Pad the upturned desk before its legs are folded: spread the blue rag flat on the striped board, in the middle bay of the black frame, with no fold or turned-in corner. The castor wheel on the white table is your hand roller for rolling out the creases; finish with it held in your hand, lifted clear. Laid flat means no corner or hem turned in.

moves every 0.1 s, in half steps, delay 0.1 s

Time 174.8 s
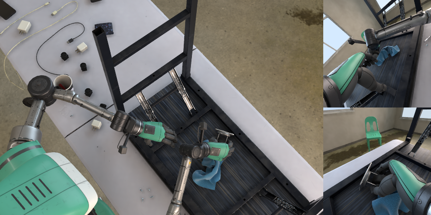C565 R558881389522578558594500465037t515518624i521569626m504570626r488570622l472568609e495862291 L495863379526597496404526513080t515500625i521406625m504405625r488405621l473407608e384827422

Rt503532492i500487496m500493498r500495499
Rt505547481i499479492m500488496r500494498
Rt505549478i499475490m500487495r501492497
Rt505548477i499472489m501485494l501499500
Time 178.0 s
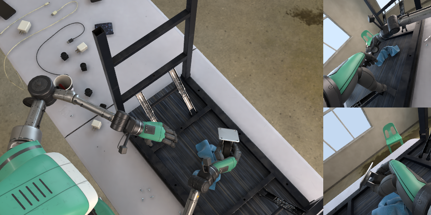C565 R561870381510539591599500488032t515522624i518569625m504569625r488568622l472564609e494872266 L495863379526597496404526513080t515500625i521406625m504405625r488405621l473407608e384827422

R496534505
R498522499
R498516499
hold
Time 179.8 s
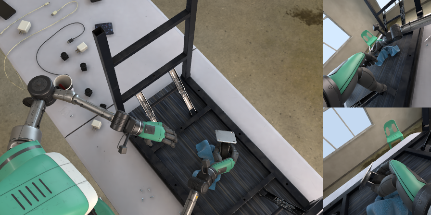C565 R561879382509539592600500490032t514522624i518569625m504569625r487568622l472564609e491874267 L495863379526597496404526513080t515500625i521406625m504405625r488405621l473407608e384827422

R541498476
R543498475
R540498475
R540500475
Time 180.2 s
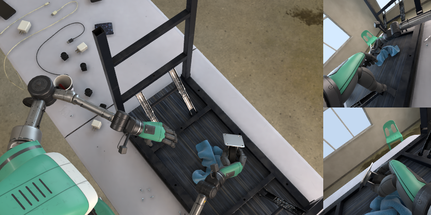C565 R569879377509539592600501490032t514522624i518569625m504569625r487568622l472564609e495871265 L495863379526597496404526513080t515500625i521406625m504405625r488405621l473407608e384827422

R541498476
R543498475
R540498475
R538498477
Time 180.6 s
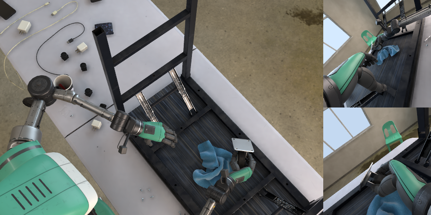C565 R578879372509539592600501490032t514522624i518569625m504569625r487568622l472564609e498867263 L495863379526597496404526513080t515500625i521406625m504405625r488405621l473407608e384827422

R530498481
R522498484
R511498493
hold
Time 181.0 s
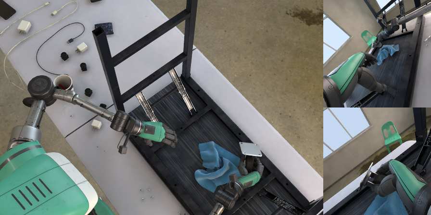C565 R585879368509539592600500490032t514522624i518569625m504569625r487568622l472564609e501864261 L495863379526597496404526513080t515500625i521406625m504405625r488405621l473407608e384827422

hold
R500498500
L502500497
L519502492
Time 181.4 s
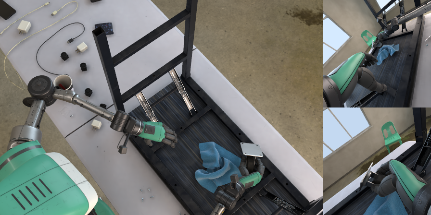C565 R585879368509539591600500490032t514522624i518569625m504569625r487568622l472564609e502863261 L495863379526597496404526513080t515500625i521406625m504405625r488405621l473407608e384827422

R500498500501500498500 L541508484501500498500
L567514473500500497500
L584518467499500494500
L594518464
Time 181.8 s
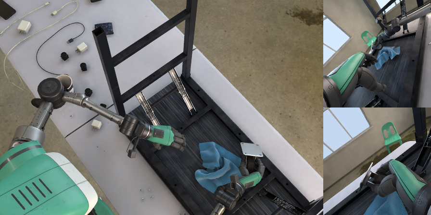C565 R585879368509539592599500490032t514522624i518569625m504569625r487568622l472564609e501864262 L506865374527596496405527513080t515500625i521406625m504405625r488405621l473407608e392829421

R498498499 L595518463501500496500e588512462
L595518463501498493500e584508457
L595516463501498493500
L595516463501500493500
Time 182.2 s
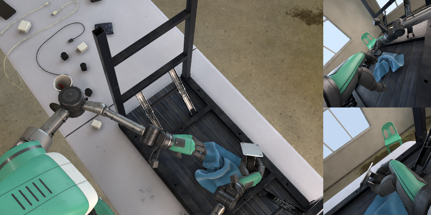C565 R585879368509539592599500490032t514522624i518569625m504569625r487568622l472564609e501864262 L527869366530595496406530512080t515500625i521406625m504405625r488405621l473407608e411832413

L591516465501500493500
L573514471
L553510478501500496500
L529504489
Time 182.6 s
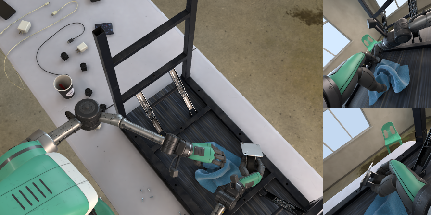C565 R585879368509539592599500490032t514522624i518569625m504569625r487568622l472564609e501864261 L544872359532594496406533513080t515500625i521406625m504405625r488405621l473407608e427834400

hold
hold
hold
L511506496
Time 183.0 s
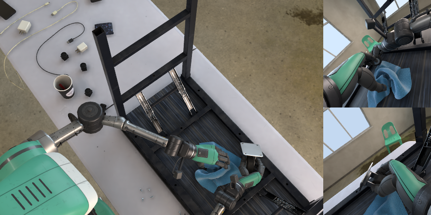C565 R585879368509539592600500490032t514522624i518569625m504569625r487568622l472564609e501864261 L547873359534594496407534513080t515500625i521406625m504405625r488405621l473407608e429835397

L523516493
L534528489498500499500
L539534490
L527536491
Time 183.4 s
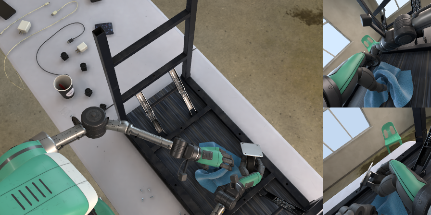C565 R585879368509539592600500490032t514522624i518569625m504569625r487568622l472564609e501864261 L552878357534594495407534513080t515500625i521406625m504405625r488405621l473407608e433836393

L514534495
L506528499e506506489
L504518501
L503508500
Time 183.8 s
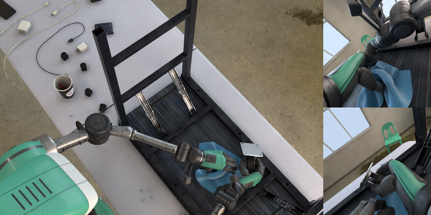C565 R585879368509539592600500490032t514522624i518569625m504569625r487568622l472564609e501864261 L555884356534594495407534513080t515500625i521406625m504405625r488405621l473407608e436838387

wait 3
L498500499
hold
L498502499
hold
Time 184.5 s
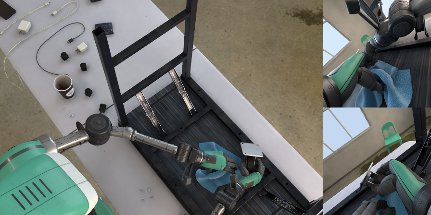C565 R585879368509539592600500490032t514522624i518569625m504569625r487568622l472564609e501864261 L556885356534594495407534512080t515500625i521406625m504405625r488405621l473407608e436839387

hold
L500500500
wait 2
L497500500t500501499
L489500504
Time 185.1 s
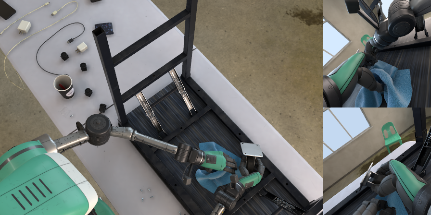C565 R585879368509539592600500490032t514522624i518569625m504569625r487568622l472564609e501864261 L556886356534594495407534512080t515500625i521406625m504405625r488405621l473407608e436839387

L480502510
L468502518t500501500
L457502522
L453502524
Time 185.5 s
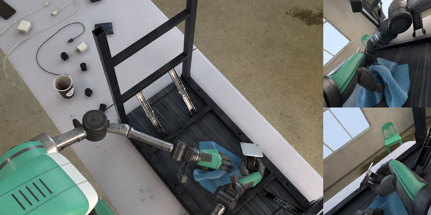C565 R585879368509539592600500490032t514522624i518569625m504569625r487568622l472564609e501864261 L551886358534594495407535512079t515500624i521406625m504405625r488405621l473407608e433840391

L452502523t500502500
L452502523t500503500
L452504523
L452504526
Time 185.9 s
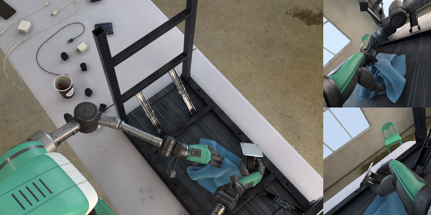C565 R585879368509539592600500490032t514522624i518569625m504569625r487568622l472564609e501864261 L541885364535594495407535512079t515500624i521406625m504405625r488405621l473407608e424842401

L452504526t499504500
L453504524
L454504523
L461504520t499504499
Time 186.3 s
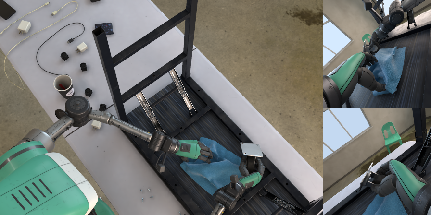C565 R585879368509539592600500490032t514522624i518569625m504569625r487568622l472564609e501864261 L531885369535594495407535512079t515499625i521406625m504405625r488405621l473407608e415843408

L470504515t500505499
L484504508
hold
hold
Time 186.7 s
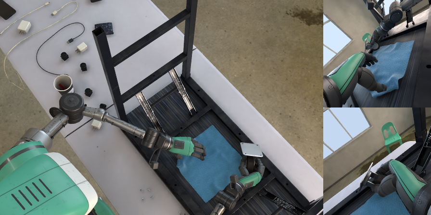C565 R585879368509539592600500490032t514522624i518569625m504569625r487568622l472564609e501864261 L526885371535594495407535512080t515501625i521406625m504405625r488405621l473406608e409843411

L500490500t500500499i500504500m500503500r500503500l500504501
L497480500499498502500t500493500i500510501m500509501r500509500l500509502
L490470503500496510500t500488500i500513500m500513500r500513500l500513501
L480466502503494522500t500487500i500512500m500512500r500512500
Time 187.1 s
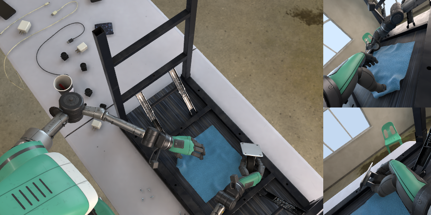C565 R585879368509539592600500490032t514522624i518569625m504569625r487568622l472564609e501864261 L525883372533594495406533511070t515497624i521413626m504412625r488411621l473416611e408842411

L472470503502492530500t500489500i500511500m500512500r500512500l499504498
L468480503501490534500t500489500i500505500m500505500r500505500
L472488503502492530500t500492500i500505500m500505500r500505500l500503500
L480492502501494521500t500497500m500504500r500503500
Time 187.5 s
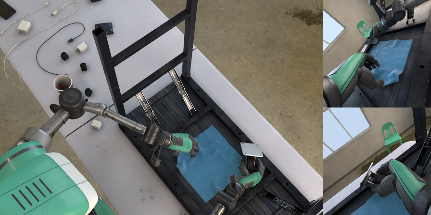C565 R585879368509539592600500490032t514522624i518569625m504569625r487568622l472564609e501864261 L518878373512599498401512506043t515482624i521425625m504424625r488424621l472422609e411835412

L490496503501498511500t500501500i500501500m501500500r500503500
L497496500t501492498i500505499m500502499l500501500
Lt500498500i500501500m500501500
Lt500494500i500503500m500502500
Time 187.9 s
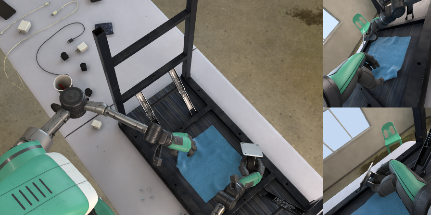C565 R585879368509539592600500490032t514522624i518569625m504569625r487568622l472564609e501864261 L516877373505600499400505505034t515477623i521429625m504427625r488427621l473425609e412832412

L498500499t500502501i500498501m500500501
L494508501502506501500
L490516503500512503500t500503500i500498500
L489528504501516506500
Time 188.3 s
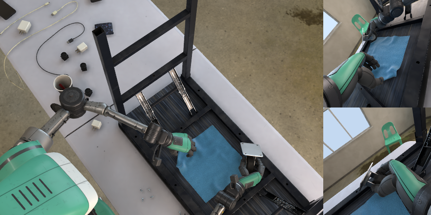C565 R585879368509539592600500490032t514522624i518569625m504569625r487568622l472564609e501864261 L515878373504600500400504508035t515478624i521428626m504427626r488427621l473425609e412833412

L486536505501520506500
L490538503501514506500e496506502
L494534501500506503500
L498524499
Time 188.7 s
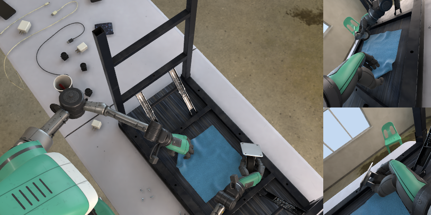C565 R585879368509539592600500490032t514522624i518569625m504569625r487568622l472564609e501864261 L513886374500600500402500519036t515479624i521427625m504427626r488427621l473425609e411834412

L499518502
L499508502
hold
hold
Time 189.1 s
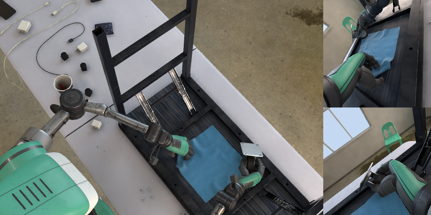C565 R585879368509539592600500490032t514522624i518569625m504569625r487568622l472564609e501864261 L513889374500600500402500519036t515479624i521427625m504427626r488427621l473425609e411836412

hold
hold
L500500500
L500502500
L498504499
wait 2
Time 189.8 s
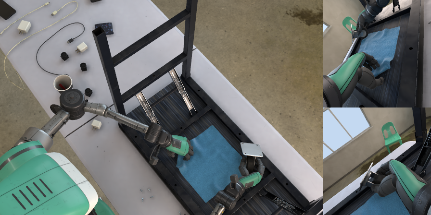C565 R585879368509539592600500490032t514522624i518569625m504569625r487568622l472564609e501864261 L513890374500600500402500519036t515479624i521428625m504427626r488427621l473425609e411836412

L500502500t500498500i500503500m500504500r500502500l500502500
Lt500495500i500505500m500506500r500505500l500504500
Li500505500m500506500l500504500
Lt500496500i500505500m500506500r500505500l500505500
L498502499t500497500i500505500m500506500r500505500l500505500
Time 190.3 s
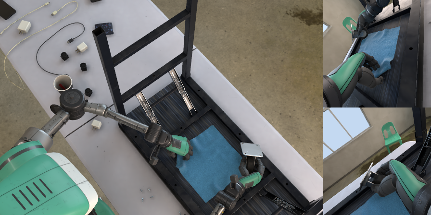C565 R585879368509539592600500490032t514522624i518569625m504569625r487568622l472564609e501864261 L513890374501600500402501519028t515475624i521431625m504433626r488431621l473428609e411836412

Lt500497500i500506500m500506500r500505500l500505500
Lt500496500i500506500m500506500r500505500l500505500
Lt500496500i500506500m500506500r500505500l500505500
Lt500496500i500506499m500506499r500505500l500505500
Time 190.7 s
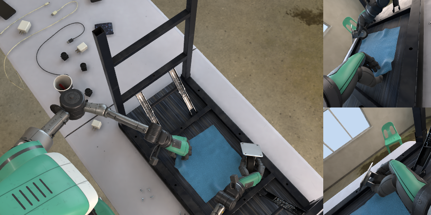C565 R585879368509539592600500490032t514522624i518569625m504569625r487568622l472564609e501864261 L513890374501600500402501519018t515471624i521437626m504440626r488437621l472435609e411836412

Lt500496500i500507499m500506499r500505500l500505500
Lt499496500i500506500m500506500r500505500l500506500
Lt500496500i500505500m500505500r500505500l500506500
Lt500495500i500506500m500505500r500505500l500506500
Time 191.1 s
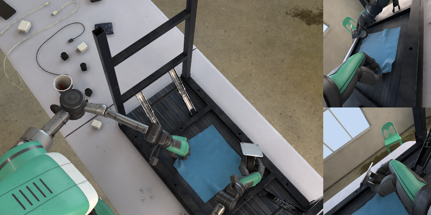C565 R585879368509539592600500490032t514522624i518569625m504569625r487568622l472564609e501864261 L513890374501600500402501519006t515466624i521444626m504447626r488444622l472442609e411836412

Lt500495500i500507499m500505499r500505500l500506500
Lt500495500i500508498r500505500l500506500
Lt500494500r500505500
Lt500495499i500503499m500501499r500503500
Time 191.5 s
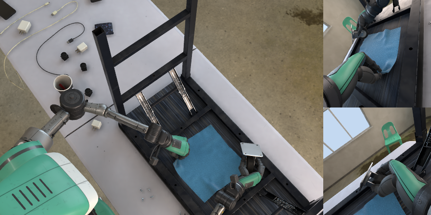C565 R585879368509539592600500490032t514522624i518569625m504569625r487568622l472564609e501864261 L513890374500600500402500519000t515463625i521449626m504451626r488450622l472449610e411836412

Lt502479492i498512495m501507497
Lt504462480i497522489m501512494
Lt507451468i497528484m502515491
hold
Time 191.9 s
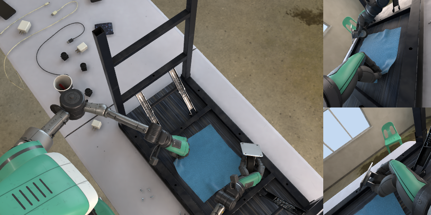C565 R585879368509539592600500490032t514522624i518569625m504569625r487568622l472564609e501864261 L513890374500600500402500519000t514461625i520451625m505454625r488453622l472451610e411836412

Lt508458471
Lt509463473i497523486
Lm502513493
Lt509463474
L500498500
L503490500
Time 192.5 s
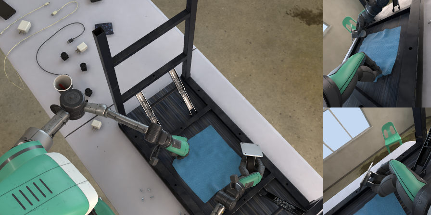C565 R585879368509539592600500490032t514522624i518569625m504569625r487568622l472564609e501864261 L513890374500600500402500519000t513452622i521455624m504453624r488453622l472451610e411836412

L507480498
L511466499
L515456497
L525458494
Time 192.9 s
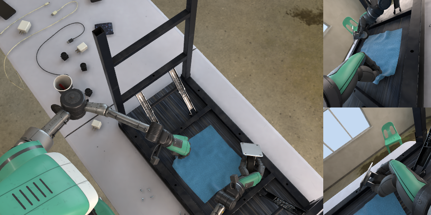C565 R585879368509539592600500490032t514522624i518569625m504569625r487568622l472564609e501864261 L514886374500600500402500519000t513452622i521455624m504453625r488453622l472451610e412835412

L533468493
L542482492t502500500i500499500m500498500r500496500l500496500
L545496492t501502500i501498501
L543508490t501499499i501500500
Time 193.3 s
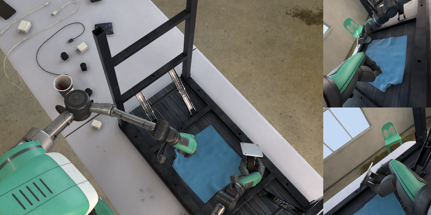C565 R585879368509539592600500490032t514522624i518569625m504569625r487568622l472564609e501864261 L521879372500600500402500519000t513452622i521453624m504452625r488452622l472451609e418832408

L539516492t502485492i499509496m500503498
L529522495t501494496i500504498m499501499
L518526496501502498500t500503500i500498501m499498501
L511524499t500505501
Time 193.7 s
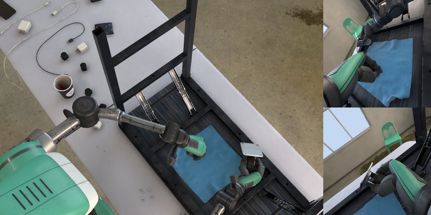C565 R585879368509539592600500490032t514522624i518569625m504569625r487568622l472564609e501864261 L530883371500600500402500519000t513452621i524453624m503451624r488449622l472448610e425834402

L507518498
L503510500t500503501i500499500
hold
hold
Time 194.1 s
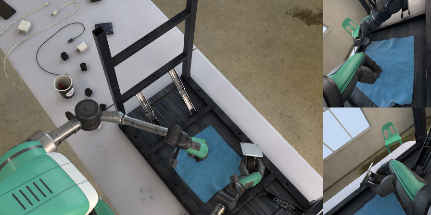C565 R585879368509539592600500490032t514522624i518569625m504569625r487568622l472564609e501864261 L532887370500600500402500520000t513455621i523451625m502449626r488449622l472448610e427835400

Lt500501500
Lt500501500i501497501l500499500
L494492501500498500500t500507501i502492503m500495501r500494501l499494501e497490508
L486486502500496500500t500518502i502481504m500484502r500485501l499485501
L478482503500494500500t501524501i501479501m500481500r500480500l501481500
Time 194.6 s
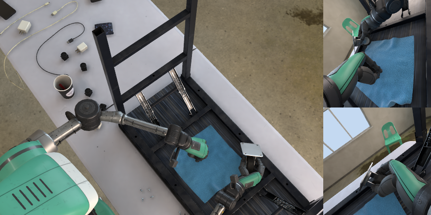C565 R585879368509539592600500490032t514522624i518569625m504569625r487568622l472564609e501864261 L531886370500600500402500519000t512458622i523450626m502447626r487448622l472446610e426835401

L471478505500492500500t501518501i499481500m501485499r500487499l501485499
L465484506t501509500i499488498m501490498r500490499l501492499
L462492503t501503501i498494499l500495499
L461500505i498499499
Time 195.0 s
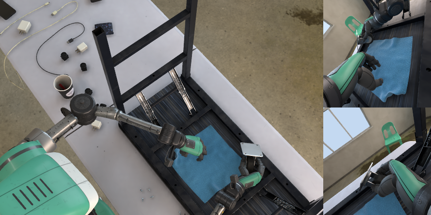C565 R585879368509539592600500490032t514522624i518569625m504569625r487568622l472564609e501864261 L525883372501600500401500515039t513481623i524426627m503427626r487428622l472426610e422833406

L461500505499500502500t501500500
L461502505t501499500m501500500
L462502506t502499500i499501499m501501500
L468508505
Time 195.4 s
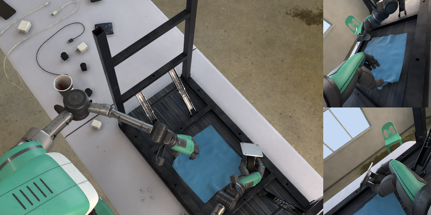C565 R585879368509539592600500490032t514522624i518569625m504569625r487568622l472564609e501864261 L517883373500600500401500515041t514481624i522425626m503425625r487425622l472423609e415834411

L473514505
L483522502
L493526499
L498522499
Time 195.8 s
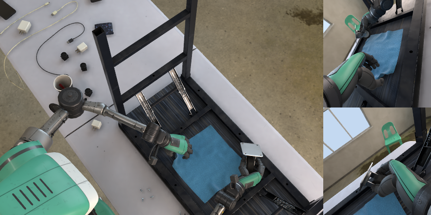C565 R585879368509539592600500490032t514522624i518569625m504569625r487568622l472564609e501864261 L511886374500600500401500515040t515481624i521426625m504426625r487425622l472423609e410835413

L500516500
L500508500
hold
hold
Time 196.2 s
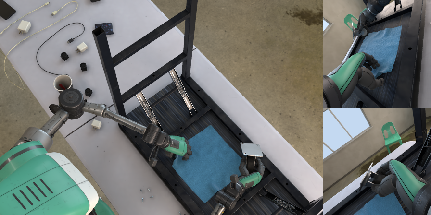C565 R585879368509539592600500490032t514522624i518569625m504569625r487568622l472564609e501864261 L511889374500600500401500515040t515481624i521426625m504426625r487425622l472423609e410837413

hold
L500502500
L500504500
L498504499
L498506499
Li500499501
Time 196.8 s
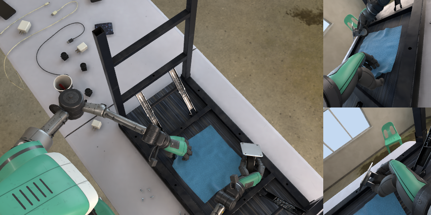C565 R585879368509539592600500490032t514522624i518569625m504569625r487568622l472564609e501864261 L512890374500600500401500515039t515481624i521427625m504426625r487425622l472423609e410837413

Lm500499501
Lt500500501
hold
Lt500498500i501502500m500502500r500503500l500504500
L500508500t500495500i500505500m500505500r500505500l500506500
L500508500500500503500i500506500m500505500r500505500l500506500
L500508500t500495500i500506500m500505500r500505500l501505500
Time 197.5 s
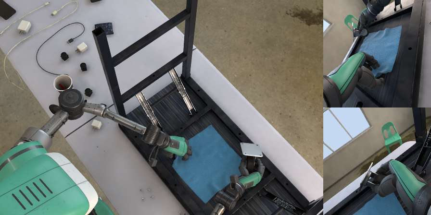C565 R585879368509539592600500490032t514522624i518569625m504569625r487568622l472564609e501864261 L512890374501600500401501515037t515480624i521428626m504428625r487428622l472427609e410837413

L500508500t500495500i500506500m500505500r500505500l501505500
L500508500t500495500i500507500m500505500r500505500l500505500
L500508500t500495500i500507500m500505500r500505500l500505500
Lt500495500i500507500m500505500r500505500l500505500
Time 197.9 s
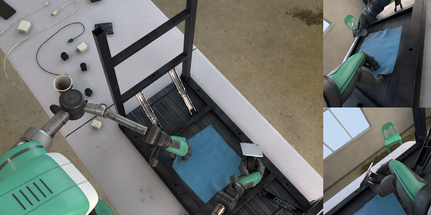C565 R585879368509539592600500490032t514522624i518569625m504569625r487568622l472564609e501864261 L512890373500600500401501515024t515473625i521434626m504435625r487434622l473433609e410837412

L499508502t500495500i500508499m500505500r500505500l500505500
L499508502t500495500i500508499m500505500r500505500l500505500
L500508500t499495500i500507499m500505500r500505500l500505500
Lt499495500i500506500m500505500r500505500l500505500
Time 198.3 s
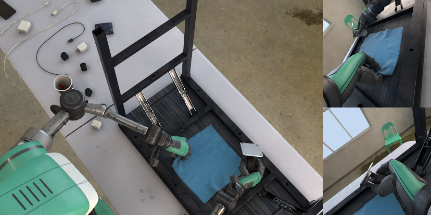C565 R585879368509539592600500490032t514522624i518569625m504569625r487568622l472564609e501864261 L513890373500600500401500515011t516467625i521441626m504441625r487441622l472440609e411837412

Lt500494500i500506500m500505500r500505500l500505500
L500508500t500494499i500507499m500506499r500505500l500505500
Lt500493500i500503499m500506500r500505500l500505500
Lt500493500m500506500r500506500l500505500
